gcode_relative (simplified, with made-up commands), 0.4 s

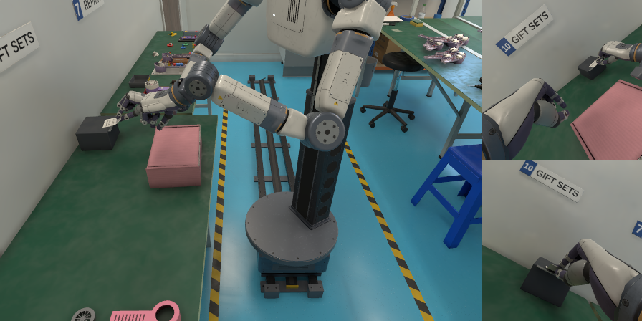R 627 -272 100, 78 -16 -60, 55 -27 79, 0, tips 15 40 124, 16 52 126, 7 43 69, -10 41 61, -21 40 56. L 580 28 204, 14 -25 -96, -73 63 -27, 0, tips 15 -38 124, 16 -56 126, 6 -43 74, -10 -40 66, -21 -39 60. Camera 779 826 671, -41 -69 -60, -86 51 0

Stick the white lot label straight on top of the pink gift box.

T1 G91 G1 X-32.3 Y46.7 Z37.0
T2 G91 G1 X2.3 Y-17.1 Z-27.3 A-6.8 B9.0 C-10.1 S0.0
